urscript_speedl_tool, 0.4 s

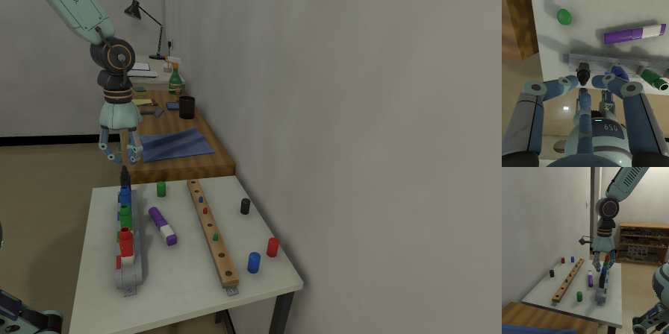R -284 355 674, 3 100 1, -5 2 -100, 23, tips 0 -20 146, 17 9 146, -17 10 146. Base. Camera 519, 5 46 89, 99 -11 0

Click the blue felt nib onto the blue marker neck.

speedl(in_tool([0.207, -0.053, 0.045, -0.01, -0.02, -0.18]), a=5)
rq_move(212)
set_thumb([0.000, 0.001, 0.003])
set_index([0.000, 0.000, 0.000])
set_middle([0.000, 0.000, 0.000])
set_base([0.000, 0.000, 0.000])
